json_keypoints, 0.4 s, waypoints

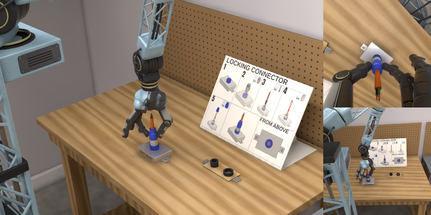R 448 -171 96, -3 1 -100, -53 85 2, 24, tips 0 -25 175, 30 95 176, 0 23 178, -30 95 176. Camera -576 -1513 1071, 55 69 -46, 75 -65 -8
{"arm": {"points": [451.6, -172.0, 216.3, 460.0, -190.2, 95.9, 436.6, -152.5, 96.8], "thumb": [0.0, -25.2, 175.1], "index": [30.3, 95.1, 176.2], "middle": [0.0, 22.6, 177.8], "ring": [-30.3, 94.9, 176.4]}}

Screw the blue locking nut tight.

{"arm": {"points": [453.1, -171.1, 217.0, 456.5, -182.8, 96.7, 443.2, -157.7, 97.3], "thumb": [0.0, -2.1, 166.0], "index": [30.3, 94.9, 176.2], "middle": [0.0, -12.6, 160.8], "ring": [-30.3, 94.5, 176.6]}}
